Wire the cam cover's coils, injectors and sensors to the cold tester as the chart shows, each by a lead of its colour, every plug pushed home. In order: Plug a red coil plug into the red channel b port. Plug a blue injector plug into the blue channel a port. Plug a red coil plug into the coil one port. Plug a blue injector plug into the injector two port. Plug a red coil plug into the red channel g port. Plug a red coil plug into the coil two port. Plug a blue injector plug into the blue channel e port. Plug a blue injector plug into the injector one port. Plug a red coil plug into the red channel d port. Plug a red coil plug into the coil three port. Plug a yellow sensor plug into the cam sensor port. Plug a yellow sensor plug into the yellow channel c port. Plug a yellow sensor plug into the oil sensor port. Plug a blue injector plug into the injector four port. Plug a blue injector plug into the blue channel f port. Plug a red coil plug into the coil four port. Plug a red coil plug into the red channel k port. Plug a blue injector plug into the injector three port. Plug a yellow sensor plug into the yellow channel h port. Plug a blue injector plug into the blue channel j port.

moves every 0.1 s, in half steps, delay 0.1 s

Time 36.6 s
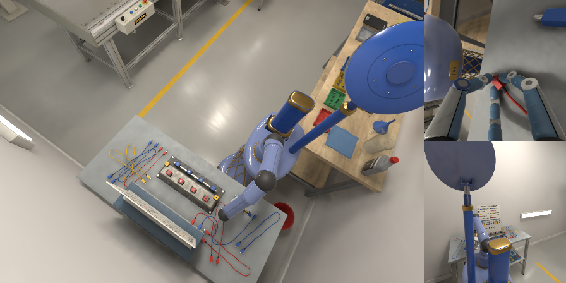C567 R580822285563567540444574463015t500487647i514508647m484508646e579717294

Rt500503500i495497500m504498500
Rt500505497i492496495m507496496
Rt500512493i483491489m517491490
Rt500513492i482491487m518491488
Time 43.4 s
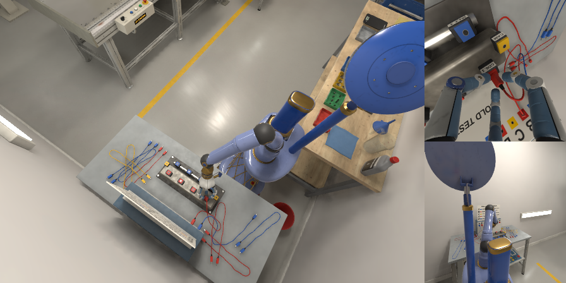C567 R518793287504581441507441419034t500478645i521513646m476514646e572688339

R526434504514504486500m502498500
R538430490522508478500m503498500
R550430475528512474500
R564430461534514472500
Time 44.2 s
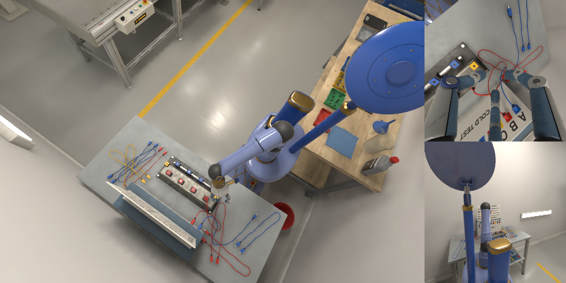C567 R539766279523593471480475405040t500472646i524514647m475514646e589681338

R593500439540516478500
R591518439540516480500
R585540445540516482500
R577560449540514484500
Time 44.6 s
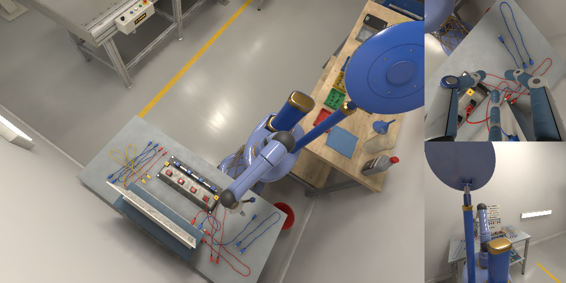C567 R559766267535594496467509406040t500472646i524514647m475514646e590685326

R567574455542514487500
R558584461542514489500
R554590467542514493500
R550594473542514495500e501588412
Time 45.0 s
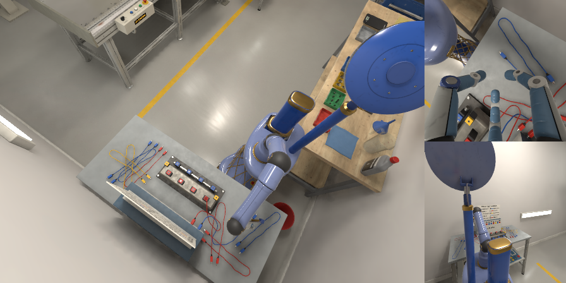C567 R574781258545587522459542419040t500472646i524514647m475514646e587698307

R546596477542512495500
R540596480542510497500
R532584490536510498500
R526570498526508500500
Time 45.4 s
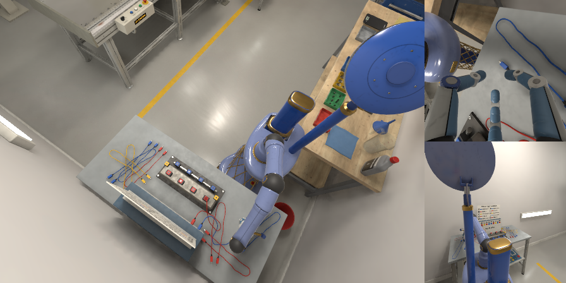C567 R584801253551574545455567441040t500472646i524514647m475514646e587719289

R518558502514504500500
R514548504506502500500
R508528504502500500500
hold
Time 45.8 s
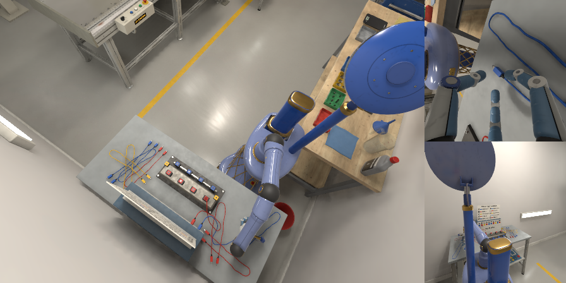C567 R589814253553567553453575453040t500472646i524514647m475514646e587732283

hold
hold
R516506518t500504500i495497500m504498500
R530514532500498502500
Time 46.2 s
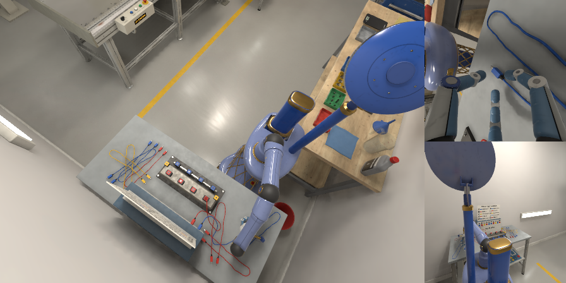C567 R589815253553567553453575453040t500472646i524514647m475514646e587733283

R526520528m504498500
R512524514498498500500t500504501i495497500m504497500
R504522506498498500500t500504501i495497500m504497500
R502516502t500504500m504497500
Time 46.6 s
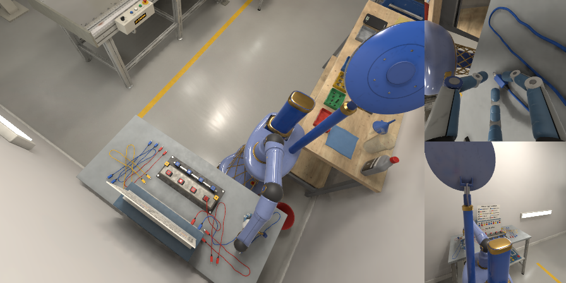C567 R594820258552567553453574452030t500477646i519511647m480512647e590729283

R500510500t500506500i495497500m504498500
Rt500506500i495497500m504498500
Rt500505500i495498500m504499500
Rt500506500i495498500m504499501
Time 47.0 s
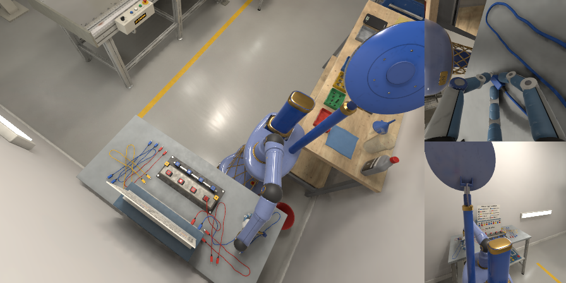C567 R594822259551567553453574451017t500483647i514507647m484507646e590730283

Rt500506500i499501500m500502501
Rt500506497i491496495m508497496
Rt500512493i481491488m518492489
Rt500510493
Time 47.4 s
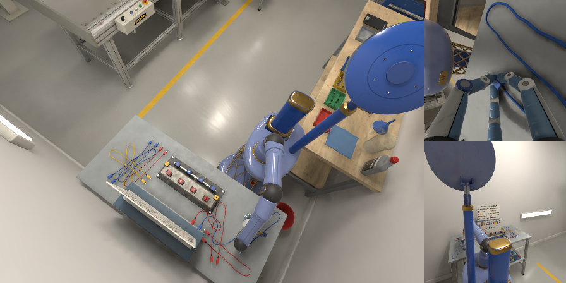C567 R594822259551568553453574451010t500490647i512506647m485506647e590730283

Rt500511492i478489485m522490486
Rt500514491i474488481m526488482
R500494500t500515490i471487477m529487479
R500474500t500515490i470486476m530487478
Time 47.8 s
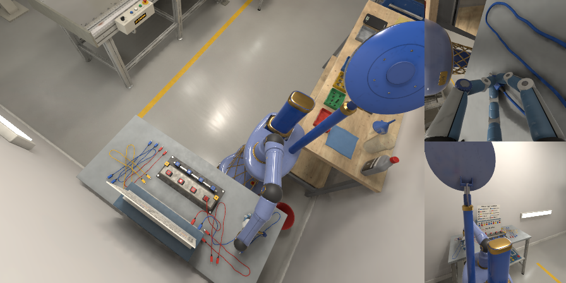C567 R594822259551567553453574451005t500494643i511503646m487504645e590730283

R500450500496500498500t500515490i469486475m531487477
R500432502488502492500
R498418502480504486500
R496404502472504484500
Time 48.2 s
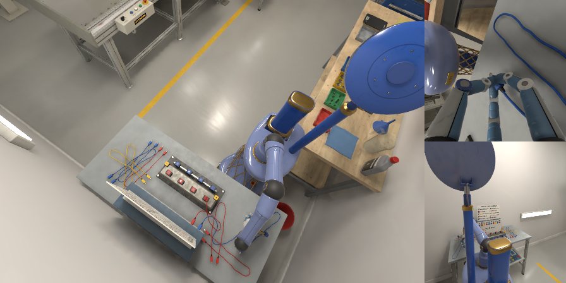C567 R594813259553568550455573448004t500494643i510503645m487504645e589722286

R498394502466504484500i469487475e495416560
R496390504464504484500e499418568
R492390508464504486500
R484392510464504490500t500514491m532488476
